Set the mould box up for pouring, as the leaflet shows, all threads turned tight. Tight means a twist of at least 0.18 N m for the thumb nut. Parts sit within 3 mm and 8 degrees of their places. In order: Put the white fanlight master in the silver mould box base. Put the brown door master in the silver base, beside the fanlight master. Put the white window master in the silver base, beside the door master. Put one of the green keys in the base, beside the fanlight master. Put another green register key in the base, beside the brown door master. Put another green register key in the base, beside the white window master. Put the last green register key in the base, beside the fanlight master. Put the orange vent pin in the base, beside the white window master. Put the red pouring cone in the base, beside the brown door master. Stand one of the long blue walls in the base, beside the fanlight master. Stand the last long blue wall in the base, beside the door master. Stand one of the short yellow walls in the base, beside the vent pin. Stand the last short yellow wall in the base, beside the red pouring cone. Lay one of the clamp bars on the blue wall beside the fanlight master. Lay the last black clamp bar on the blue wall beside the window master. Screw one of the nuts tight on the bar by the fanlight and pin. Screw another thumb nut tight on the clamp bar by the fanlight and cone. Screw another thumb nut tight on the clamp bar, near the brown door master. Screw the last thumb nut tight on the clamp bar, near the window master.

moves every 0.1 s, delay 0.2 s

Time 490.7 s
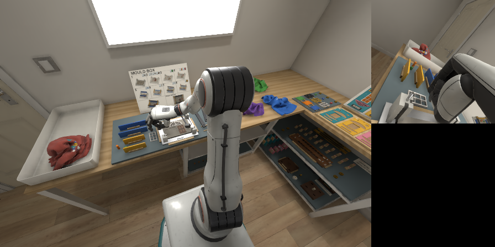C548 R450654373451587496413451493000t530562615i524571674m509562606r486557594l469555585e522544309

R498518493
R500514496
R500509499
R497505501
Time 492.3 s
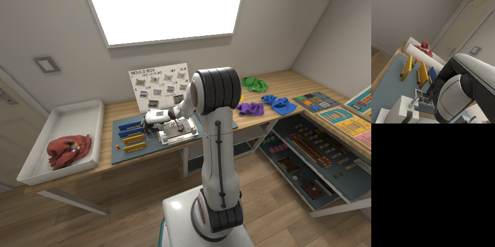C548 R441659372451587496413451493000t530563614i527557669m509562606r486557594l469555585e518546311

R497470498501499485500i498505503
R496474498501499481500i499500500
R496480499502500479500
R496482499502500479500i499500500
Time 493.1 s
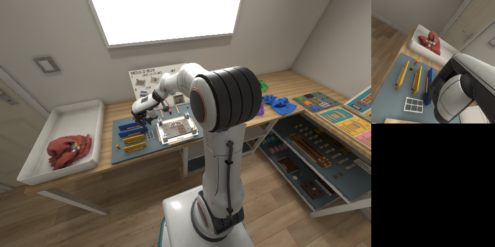C548 R441640372495600500400495492000t530563614i524570675m509562606r486557594l469555585e517539294

R500498499
hold
hold
hold
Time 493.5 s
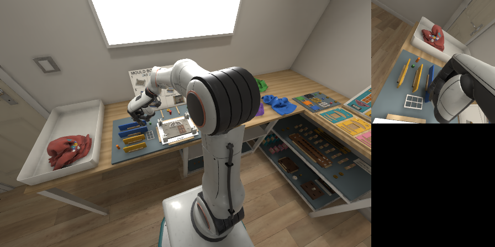C548 R441639372501600501400501492000t530563614i524570675m509562606r486557594l469555585e516539293

hold
R502499499
hold
R501499499
hold
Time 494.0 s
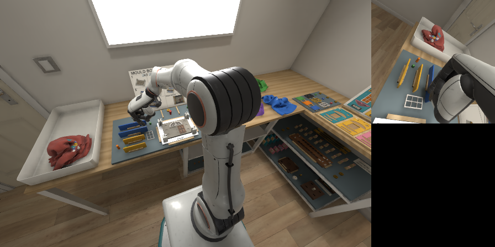C548 R441639372501600501400501492000t530563614i524570675m509562606r486557594l469555585e516539293

hold
Ri500497498
Rt500500511i499506501m500500505
Rt497489542i499535507m499502527
Rt494455560i500559506m497531558
Rt493430547i506558501m499576563l501500500
Rt495438520i507539496m501574540
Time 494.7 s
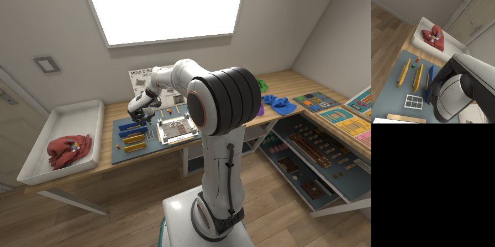C548 R441639372501600500400501492013t527550657i523603682m507566638r486557594l469555585e516539293

Rt498465501i508521497m503548512l501500500
Rt499486497m502523500
Ri503505499
Ri501504499
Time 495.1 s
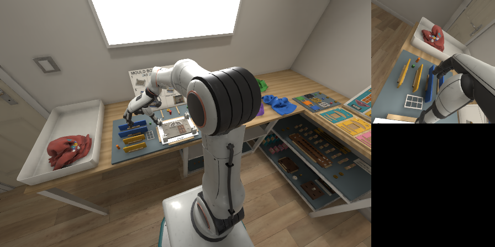C548 R441639372501600500400501492136t522486676i533645678m509646678r486557594l470555585e516539293

hold
R501499499500501500500t500508501i500495500m500497500
R501499499500506500500t500514501i500487501m500491500
R501499499500511500500t500516501i500486500m500488500
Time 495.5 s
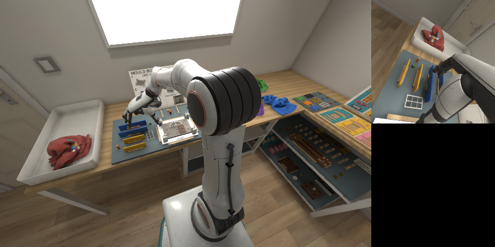C548 R441639372501600500400501492136t522486675i533647678m509649678r486557594l470555585e516539293

R502499499500516500500t500513500i500488500m500488500
R502499499500520500500t500514500i500488500m500488500
R501498499500522501500t500515500i500487500m500488500
R501498499501522501500t500515500i500487500m500488500
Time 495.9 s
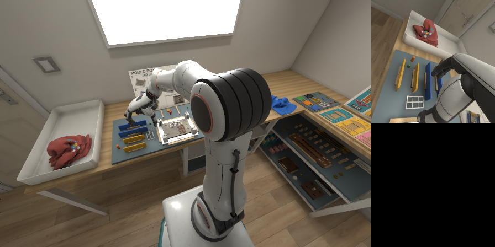C548 R441639372501600499401501515104t522506676i533628678m509633678r486557594l470555585e518537287

R502499499501523500500t500512500i500488500m500488500
R502499499501522499500t500510500i500488500m500488500
R501499499501521499500t500508500i500488500m500488500
R501499499501521500500t500508500i500488500m500488500
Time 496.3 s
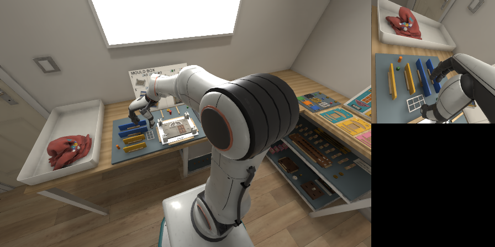C548 R442639372500600499412501547071t522523676i533612678m509618678r486557594l470555585e522535279

R501499499501520500500t500508500i500489500m500488500
R501499499501519500500t500508500i500489500m500488500
R501499500501518499500t500509500i500496500m500488500
R501499500501518499500t500509500i500495500m500490500
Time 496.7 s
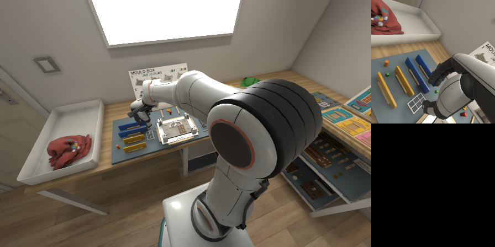C548 R442639372499600499433500574043t522534677i533595678m509600678r486557594l470555585e524535275

R501499500501518499500t500503500m500495500
R502499500500519499500t500503500m500497500
R502499500500520499500
R502499500501521499500t499500500
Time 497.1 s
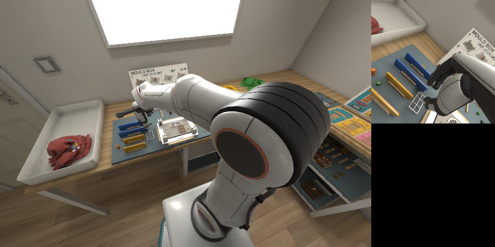C548 R442639372499600499456501590031t522540677i533592678m509592678r486557594l470555585e524535273

R501499500501522499500t500502500i500499500m500499500
R501499500501523499500t500508498i500496499m500496499r500501497l501501497
R502500500501523499500t500501500i501500500m500499500r499500500l501500500
R502499500500523499500m500501500r500500501
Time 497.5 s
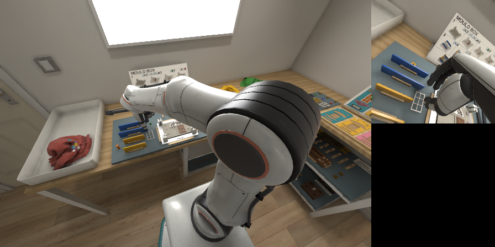C548 R442639372499600500483500599027t522542676i533591678m509591678r486557593l470555584e522535274

R502500500500522499500
R501500500500523499500
R501500499500523499500
R501499499499522499500
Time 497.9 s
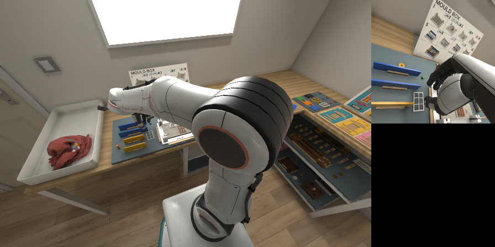C548 R442639372499600500518500598029t521542677i534592678m509592678r486557594l470555585e517536278

R502500499499522499500
R502500500499523499500
R502500500499522499500
R502500499499522499500
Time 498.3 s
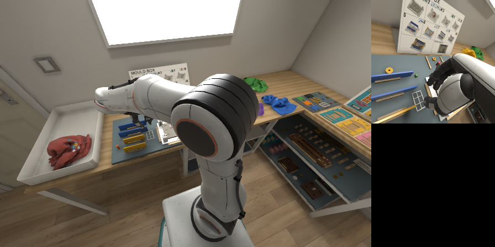C548 R443639372499600500550500587029t521541677i534592678m509592678r486557594l470555585e509538283

R502500499500522499500
R501500500500522499500
R501501500499523500500
R502503499499523500500
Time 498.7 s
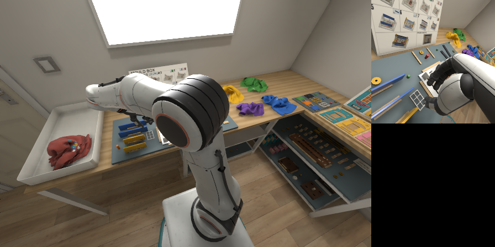C548 R443638372500600501575500566029t521541677i534592678m509592678r486557594l470555585e501541289

R502506499499522499500
R502514500499519499500
R502523500499515500500
R502525500499509500500
